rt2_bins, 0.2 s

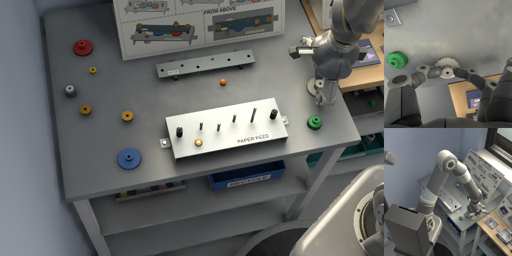R 376 -275 12, 3 -4 -100, 69 -73 4, 24, tips 0 -25 158, 30 125 157, 0 22 160, -30 125 157. Base. Camera 144 446 1004, 32 -37 -87, -71 -70 4

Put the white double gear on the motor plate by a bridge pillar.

0 128 128 128 128 128 128 227 128 129 128 128 128 128 128 126 128 128 128 128 128 128 128
